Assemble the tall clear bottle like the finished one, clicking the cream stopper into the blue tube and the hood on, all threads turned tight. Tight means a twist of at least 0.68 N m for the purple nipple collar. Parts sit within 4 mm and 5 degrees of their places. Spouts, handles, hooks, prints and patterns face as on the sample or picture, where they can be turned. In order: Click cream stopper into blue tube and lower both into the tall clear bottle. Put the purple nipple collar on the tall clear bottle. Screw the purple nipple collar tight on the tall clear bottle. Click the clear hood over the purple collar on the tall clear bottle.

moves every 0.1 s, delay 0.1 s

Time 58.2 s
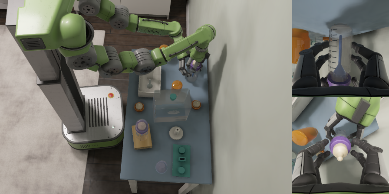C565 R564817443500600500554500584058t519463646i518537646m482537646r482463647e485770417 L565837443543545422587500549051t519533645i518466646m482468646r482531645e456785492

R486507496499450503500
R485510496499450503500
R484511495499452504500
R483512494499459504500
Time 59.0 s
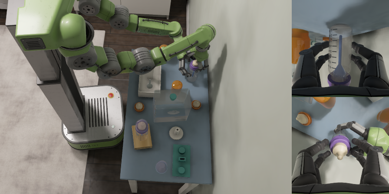C565 R564816443501600500451500587057t519463646i518537646m482537646r482464646e484769416 L565838443543545422587500549051t519533645i518466646m482468646r482531645e456785492

R485511494
hold
L476522500
hold
R484512495
hold
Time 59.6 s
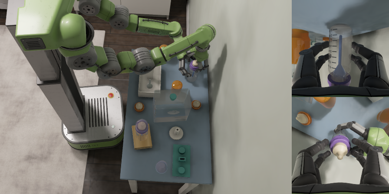C565 R564816443501600500451500587057t519463646i518537646m482537646r482464646e484769416 L565838443543545422587500549051t519533645i518466646m482468646r482531645e456785492

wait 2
R484511493t500505500i500495500m500494500r500505500
R485511493t500511500i500489500m500489500r500511500
Rt500512500i500488500m500488500r500512500
R485512494t500505499i500492499m500492499r500507499
R484513495498505503500t500504499i500493498m500493498r500507498
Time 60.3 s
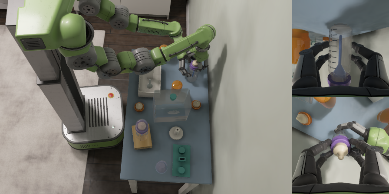C565 R564816443501600500451500587041t519472647i518529647m482528647r482472647e484769416 L565838443543545422587500549051t519533645i518466646m482468646r482531645e456785492

R484514495498512503500t500508498i500489497m500489497r500511497
R483515495499517503500t500509498i500488497m500488497r500512497 L476520500
R483516495499519504500t500509498i500486497m500486497r500514497
R484517495499520504500t500510497i500485496m500485496r500515496
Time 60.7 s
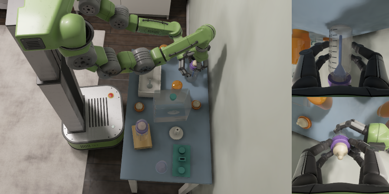C565 R564817443501600500466500594038t519474646i518528646m482527646r482473646e484769416 L564838443543545422587501549051t519533645i518467646m482468646r482531645e456785492

R484518495499521504500t500511497i500483496m500484496r500516496
R485517495499525504500t499512497i500482495m500483495r500517495 Lm500554468
R485516496499528504500i500480495m500481495r500519495
R486515496499530504500t499513496i500479494m500480494r500520494
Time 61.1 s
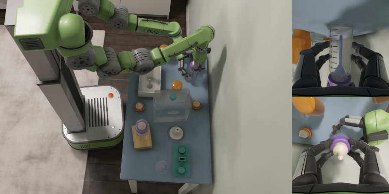C565 R564817443501600500497500600038t519474646i518528646m482527646r482473646e485770416 L564838443543545422587501549051t519535645i518468646m482469645r482533646e456785492

R486514497499531504500t499514496i500478494m500479494r500521494
R487513497499531503500t499515496i500477493m500477493r500523493
R487512497499532503500t499516495i500475492m500476492r500524492
R488511497500532503500t499517494i500474491m500475491r500526491 L480519500
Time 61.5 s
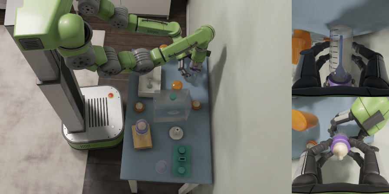C565 R564817443502600500537500593037t519474646i518528646m482526646r482473646e485771416 L563838443543545422587501549051t518535645i518468645m482469645r482533646e456785492

R489510498500532504500t499518494i500473491m500474490r500527490
R489509498500532504500t499519494i500472491m500473490r500528490
R490508498501531503500t499520493i500471489m500472489r500529489
R490508497501526503500t499521493i500469489m500471489r500531489 Li500552470m500551471r500442466
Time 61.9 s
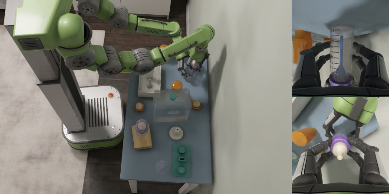C565 R564817443502600499570500571038t519473646i518528646m482525646r482473646e485771417 L563838443542545421588500548051t518537646i518471644m482472644r482534646e456785492

R492506497499492502500t499523492i500468488m500470488r500532488 L481522500500499505500
Ri500467487m500469487r500533487 L482522500500499505500
Rt499524491i500465486m500469486r500534486 L482521500
Rt498525491i500464485m500468485r500535485
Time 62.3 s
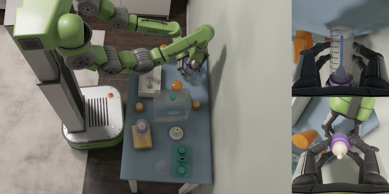C565 R564817443502600499568500573039t521473646i518528646m482524646r482474646e485771417 L563838443542546422588500548051t519535645i518469644m482470645r482533646e456785492

Rt498526490i500463484m500467484r500536484 Lt500457481i500555469m500553469r500444467
R490504498i500462483m500466483r500537483 L480521500500500504500
Rt497527489i500461482m500465482r500538482 L480521500
Rt497528489i500459482m500463482r500539482
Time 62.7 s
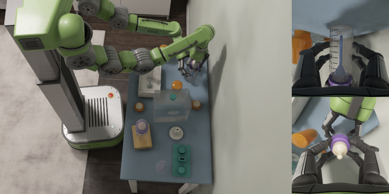C565 R565817443502600498568500573038t521474646i518528646m482524646r482474646e485771417 L563838443543546422588500548051t519535645i518468645m482470645r482533646e456785492

Ri500458481m500462481r500540481
Rt497529488i500457480m500461480r500541480
Rt497530487i500456478m500460478r500541478
R487504498i500455477m500459477r500542478
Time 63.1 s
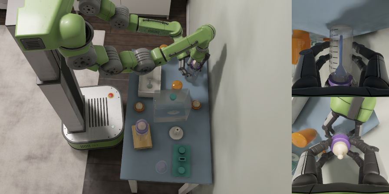C565 R565817443502600499568500573038t521475646i518529647m482524647r482475646e485770417 L564838443543546422588500548051t519535645i518468645m482470645r482533646e456785492

Rt498531486i500454476m500458476r500543477 Lt499470491i500540484m500538484r500460484
Rt498532485i500453475m500457475r500544475 Lt500493499i500511498m500510498r500489498
Ri500452474m500456474r500545475 Lt500501500i500500501m500500501r500500501
Rt497533484i500451473m500455473r500546473 Lt500501500i500499500m500499500r500501500
Rt497534484i500450472m500454472r500547473 Lt500501500i500499500r500501500
Lt500502500i500499500m500499500r500501500
Lt500507500i500493500m500491500r500508500
Rt497533484r500546473 Lt500512501i500485501m500483501r500513500
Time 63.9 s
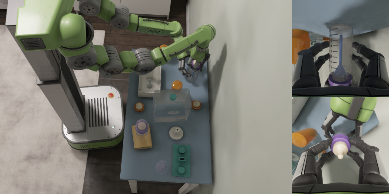C565 R565817443502600498568500573038t521475646i518529647m482524647r482475646e485770417 L565838443543545422588500548058t519539645i518464645m482467646r482536646e456785492

Ri500451473m500455473 Lt500511501i500485501m500484501r500513500
Li500491501r500509500
Li500497500
Lm500499500
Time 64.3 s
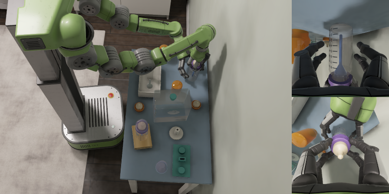C565 R565817443502600499568500573038t521475646i518529647m482525647r482475646e485770417 L565838443543545422588500548085t519551646i518450647m482450647r482550647e456785492

R487504498501500503500
R486505498502500504500
R485505497502497505500 L474522501
R484506497501485505500 L473519506500500504500
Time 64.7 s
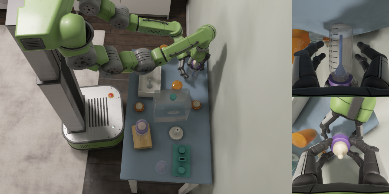C565 R565817443501600500567500574038t521475646i518529647m482525647r482475646e486770417 L564838443543545422588500548085t519551646i518450647m482450647r482550647e456785492

R484508497501471505500 L471515514
R483509498501462504500 L469508524500500503500
R482510497501457504500 L468505528
R481512497501455504500 L472506524499500502500
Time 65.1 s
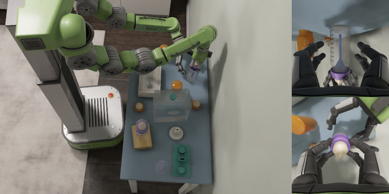C565 R565817443500600500525500597038t521475646i518529647m482525647r482475646e486769417 L560835452543546422587500548085t519551646i518450647m482450647r482550647e450787495

R482513496501455505500 L478508515
R482514495500456504500 L483510506
R482515494500458504500
R482514494500464504500
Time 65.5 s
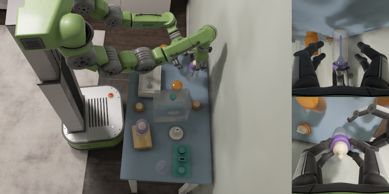C565 R565817443500600500463500593038t521475646i518529647m482525647r482475646e485768416 L556835456543545422588500548085t519551646i518450647m482450647r482550647e447788496

R482514494499473504500
R482514494499485504500
hold
hold
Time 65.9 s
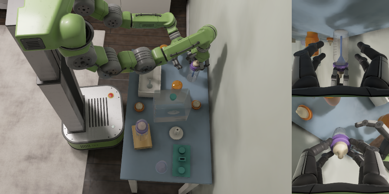C565 R565817443500600501441499581038t521475646i518529647m482525647r482475646e485768416 L556835456543545422588500548085t519551646i518450647m482450647r482550647e447788496

hold
hold
hold
L490507500
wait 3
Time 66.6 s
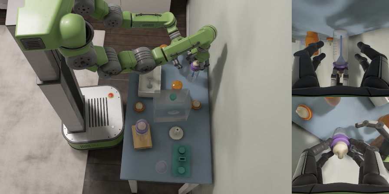C565 R565817443500600501441499581038t521475646i518529647m482525647r482475646e485768416 L556834456543545422588500548085t519551646i518450647m482450647r482550647e447788496

Rt497532485i500452474m500456474r500545475 L490509502502501501500
Rt498517494i500469488m500473488r500528489 L491510505505502500500
Rt498492501i500500499m500504499r500496500 L492509512509503498500
R482513495t498477501i500519500m500523500r500478500 L492509518513503497500
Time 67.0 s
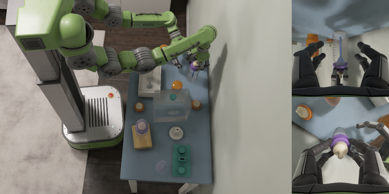C565 R565817443500600501441499581039t521473646i518529646m482524647r482474646e485768416 L556835459542549424589495546085t519551646i518450647m482450647r482550647e447787497

R483506495t498475501i500523500m500528500r500474500 L493507525517503496500
R485496495499500503500t498477499i500521500m500522500r500474499 L494504530520503495500
R489477495499500501500t499490499i500508499m500508499r500488499 L497498534523503494500
R490461493500501499500t499500500i500501500r500499500 L499494535524502494500
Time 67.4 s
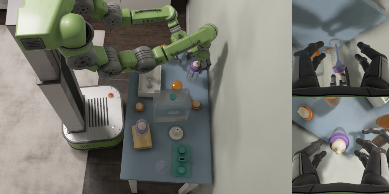C565 R565811443500600501441499581088t518446646i518550646m482550647r482447646e486765417 L557835472544565438589476538085t519551646i518450647m482450647r482550647e445786498

R487456485502505495500t500504501r500504501 L498491534525501494500
R482461474504510492500t500504500 L497489532525500493500
R479468457504513489500t500502500r500502500 L497488530526499491500
R477476443503514487500 L497487529526499491500
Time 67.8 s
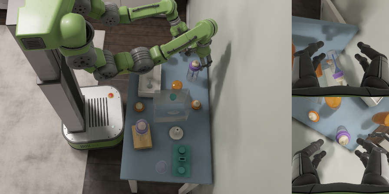C565 R562797435509599505451501587083t518450646i518549647m482549646r482451647e481766411 L557831487551578463586456526085t519551646i518450647m482450647r482550647e441786497

R476485435501515488500 L497488528525498491500
R477493433499515491500 L497488527523498491500
R480499432498515495500 L497492523519498493500
R482501432497516497500e504504478 L497494518515499495500e523498501
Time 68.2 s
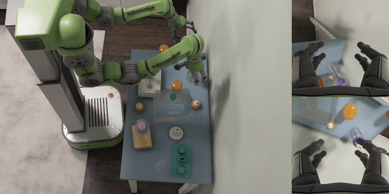C565 R556792408524597502470505595083t518450646i518549647m482549646r482451647e469773400 L557825499560579490580441511085t519551646i518450647m482450647r482550647e436788496

R482501431498516497500 L497497512511499496500e522498501
R481498431498516497500 L497498507507499497500
R479499431498516498500 L497500503
R477500433498516499500
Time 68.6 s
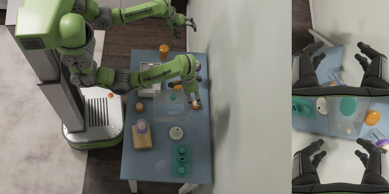C565 R550792381528596494492508599083t518450646i518549647m482549646r482451647e462776390 L557824503563577499577437505085t519551646i518450647m482450647r482550647e434788495

R475503434498516500500
R473505436498515501500
R473506443498513502500
R474507452498511502500
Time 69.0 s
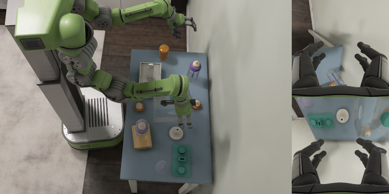C565 R542793358526596488511510599083t518450646i518549647m482549646r482451647e459777385 L557824503563577499577437505085t519551646i518450647m482450647r482550647e434788495

R480506466498508502500
R486504479499505501500
R492502490499502501500
hold
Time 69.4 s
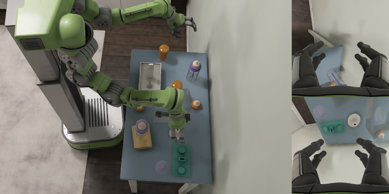C565 R536795344523596484520511597083t518450646i518549647m482549646r482451647e456778380 L557824502563577499577437505085t519551646i518450647m482450647r482550647e434788495

hold
hold
hold
hold
R496500501
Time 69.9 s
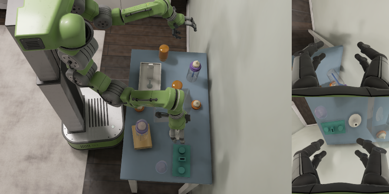C565 R536795345522596484520512597083t518450646i518549647m482549646r482451647e456778380 L557824502563577499577437505085t519551646i518450647m482450647r482550647e434788495

R497499501
hold
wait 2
R496499500 L497500500
R496493500e522489497 L497494500e528487503
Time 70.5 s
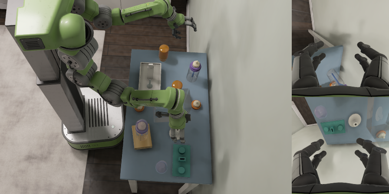C565 R536795345522596484520512597083t518451646i518549647m482549646r482451647e457777380 L557824502563577499577437505085t519551646i518450647m482450647r482550647e434788495

R495484500e522481497 L497485500e528478503
R495476500e522473497 L497477500e528470503
R495472500e523470497 L497474500e528469503
R496470500e524468496 L497471500e530469503
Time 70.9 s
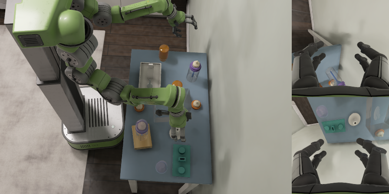C565 R536787345522596484520512597083t518451646i518549647m482549646r482451647e456768380 L557816502563577499577437505085t519551646i518450647m482450647r482550647e434779495

R496473500e524471496 L497474500e530471503
R496477500e524474497 L498478501e529472503
R496480500e523477497 L498481501e529473503
R496484500e523480497 L497485500e529474503
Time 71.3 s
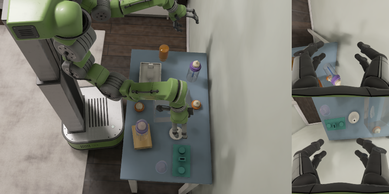C565 R536776345522596483520512597083t518450646i518549647m482549646r482451647e456758380 L557805503563577499577437505085t519551646i518450647m482450647r482550647e434770495

R495492500e523487497 L497493500e529482503
hold
hold
hold
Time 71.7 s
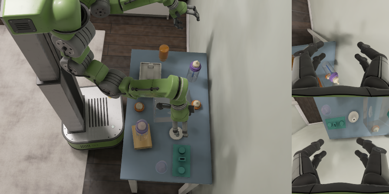C565 R536773345522596484520512597083t518451646i518549647m482549646r482451647e456756381 L557802503563578499577437505085t519551646i518450647m482450647r482550647e433766495

hold
R494506497499500499500
R491513493497499499500
R487527487494499499500
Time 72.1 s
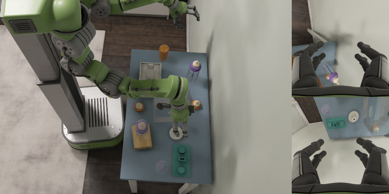C565 R536774344523596483520513597083t518451646i518549647m482549646r482451647e454758381 L557802503563577499577437505085t519551646i518450647m482450647r482550647e433766495

R484539480491498499500
R481551474491497500500
R479556471492496501500
R479560469497497504500
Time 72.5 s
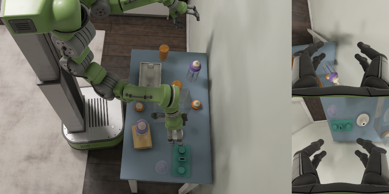C565 R530791335524593473517524596083t518451646i518549647m482549646r482451646e446769384 L557802503563577499577437505085t519551646i518450647m482450647r482550647e433766495

R479561469502497506500
R480559469508498509500
R481557471512498511500
R483551473515498512500
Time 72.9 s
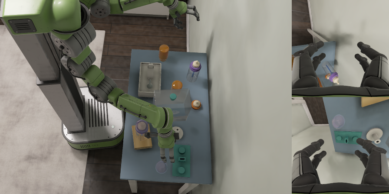C565 R524812325518596477511522597083t518451646i518549647m482549646r482451646e444772381 L557802503563577499577437505085t519551646i518450647m482450647r482550647e433766495

R485544478515498512500
R489530485512499509500
R492518492508499505500
R494507497
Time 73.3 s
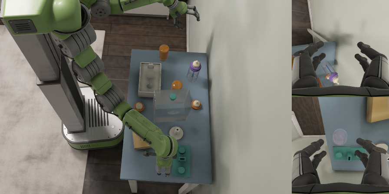C565 R519831316502600497506503600083t518451646i518549647m482549646r482451646e453768370 L557802502563577499577437505085t519551646i518450647m482450647r482550647e433766495

R495502500501500501500
hold
hold
hold
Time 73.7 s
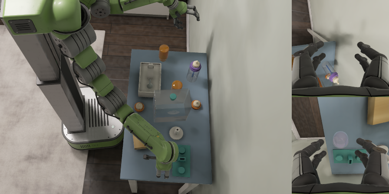C565 R518832315500600500506500600083t518451646i518549647m482549646r482451646e454767367 L557802503563577499577437505085t519551646i518450647m482450647r482550647e433766495

hold
R497506501t500505500i500495500m500494500r500506500
R497512501t500510500i500489500m500489500r500511500
R497521502t500503500i500494500m500493500r500507500
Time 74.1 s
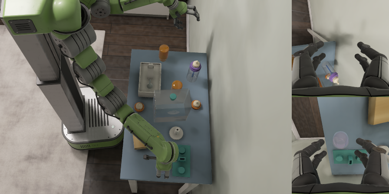C565 R518835315500600500506500600073t518455646i518545647m482544646r482456646e454767367 L557802502563577499577437505085t519551646i518450647m482450647r482550647e433766495

R498525501t500517498i500473496m500473496r500527496
R497522501t500499500i500497500m500497500r500503500
R497514501t500502500i500501500
R496506501i500509501
